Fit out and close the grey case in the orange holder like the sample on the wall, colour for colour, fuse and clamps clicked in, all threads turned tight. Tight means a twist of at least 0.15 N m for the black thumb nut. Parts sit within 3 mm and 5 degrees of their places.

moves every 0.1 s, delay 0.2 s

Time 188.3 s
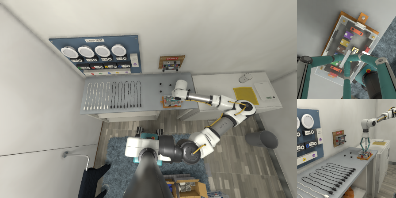C570 R558746337499600499502499400003t500487698i506504698m497503698e631648280

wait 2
R501500499
R502501499
R502501499
R502501499
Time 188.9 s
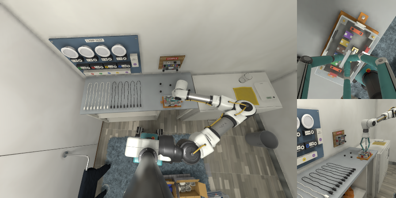C570 R558746337499600499502499400003t500487698i506504698m497503698e631648280

hold
hold
hold
hold
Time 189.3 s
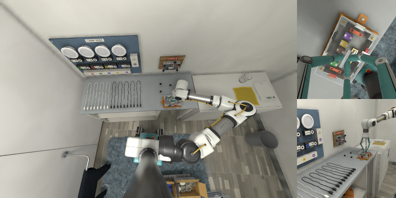C570 R559746337499600499502499400003t500487698i506504698m497503698e631648280

R499502499m513489493
R499503499501500500500
R500505498
R500507498
R500508498501500500500
R499508498
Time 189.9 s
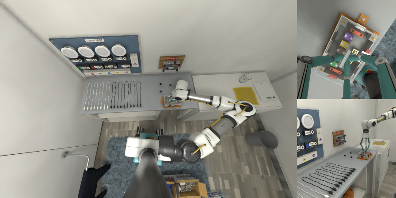C570 R559747337499600500502500400003t500487698i506503698m497503698e631649279

R499508498
R500507498
R500506498
hold
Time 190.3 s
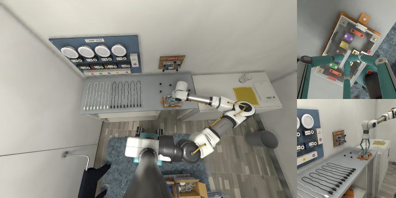C570 R559749337498600501502501400003t500487698i506503698m497503698e631650279

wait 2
Rt500509497i490494496m510492495
R499501499t500503499i497498499m503497499
Rt500499500i501500500m499500500
Rt500499500i501501500m499501500
R500500498t500498500i502501500m498501500
R500497498t500498500i502501500m498501500
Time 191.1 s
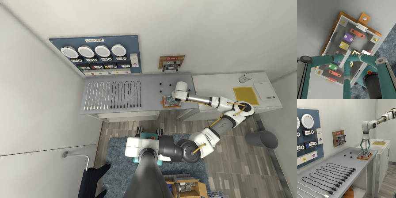C570 R559750337499600501502501400005t500486699i507504698m496504699e631651280

R500491499t500497500i502501500m497501500
R498485500500499500500i503502500m497501500
R494483504500497500500t500492500i509505500m488506500
R488485511500495500500t500494500i509505501m488505500
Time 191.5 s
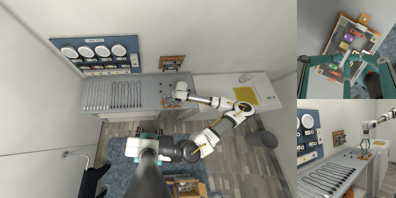C570 R559749337498600501502501400011t500483699i509505698m494505699e631650279

R477491523500490499500t500497501
R466496535500486499500m496501501e460496552
R456499545500481499500e447497562
R450500551500479499500e439499564
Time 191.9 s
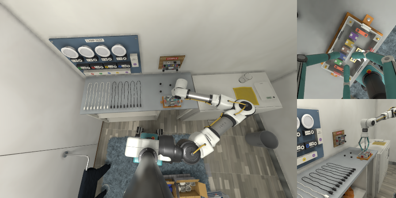C570 R556744341498600501507501400030t500477699i518510699m482511699e629648283

R451503550500479499500i501500501
R456507544500482499500
R467511532501486500500
R478513520501491500500
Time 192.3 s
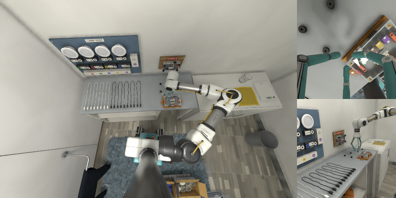C570 R541744357500600499529500404031t500478700i519511699m481511700e614646300

R489512510
R496509504
hold
hold
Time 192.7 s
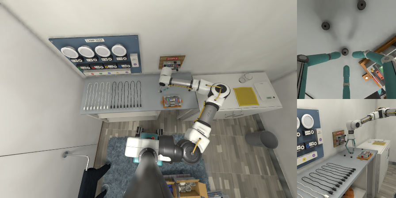C570 R533747365500600500541500409032t500478700i519511700m481511700e604648307

hold
hold
R500505499e489513509
R500511499
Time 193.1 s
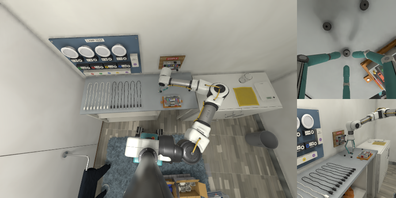C570 R532749366500600500542500409032t500478700i519511700m481511700e604649308

R501518499
R501522499
R501523498
R500522498t500503500i497498500m503498500
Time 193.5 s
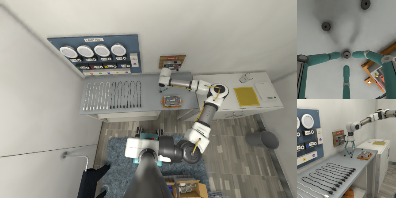C570 R532750365500600500542500409032t500478700i519511700m481511700e604649307

R500517499t500505500i495497500m505497500
R500512498t500505500i495497500m505497500
Rt500505500i495497500m505497500
Rt500505500i495497500m505497500
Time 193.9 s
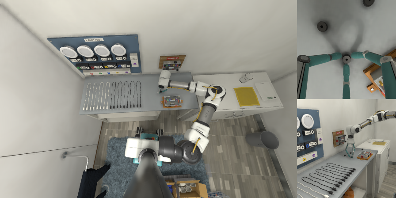C570 R532757365500600500542500409024t500481700i516509700m484509700e603653308

Rt500501500i498499500m502499500
Rt500505498i492496497m508496497
Rt500510496i485492494m514492494
Rt500514495i481490492m518490492
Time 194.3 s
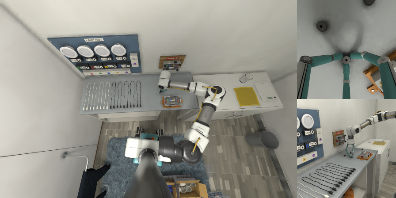C570 R532757365500600500542500409019t500484700i514508701m486508700e603654308

Ri482490492
hold
hold
R500499499
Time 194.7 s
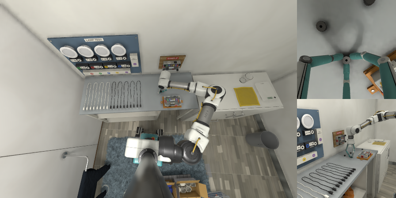C570 R532758365500600500542500409016t500485699i513507700m488507699e603654308

R500494498500499500500
R501486497500498500500
R504478490500493500500
R508471481500485500500
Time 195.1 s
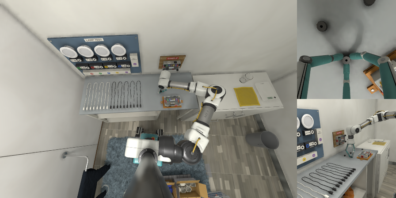C570 R532757365500600500542500409016t500485699i513507699m488507699e603654308

R514468469500476500500e513485490
R519470458500467500500e521484483
R521478455500464499500
R519489459500467500500
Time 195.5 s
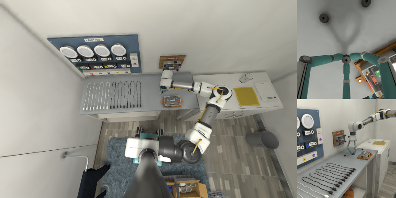C570 R535747359500600500558500418016t500485699i513507699m488507699e608649304

R514497470500476500500
R508503483499486500500
R504504491
R501504496
